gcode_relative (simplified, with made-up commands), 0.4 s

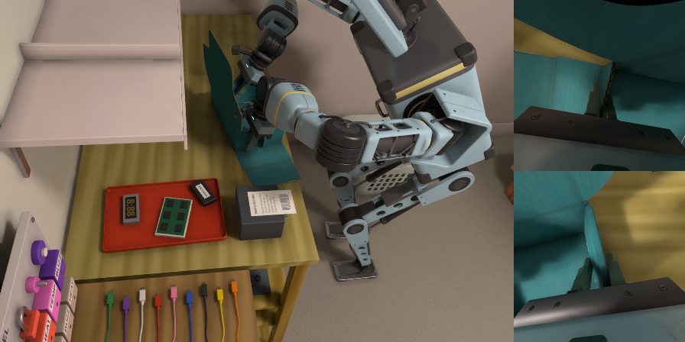R 578 -121 38, 51 9 -86, 24 -97 4, 27. L 548 103 17, 25 6 -97, 26 -97 0, 3. Base. Camera 690 1017 936, -13 -66 -74, -99 9 9

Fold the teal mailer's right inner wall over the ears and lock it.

T1 G91 G1 X1.9 Y-4.1 Z3.8 A2.4 B0.4 C1.4 S12.1
T2 G91 G1 X0.0 Y0.0 Z0.0 A0.0 B0.0 C0.0 S0.0
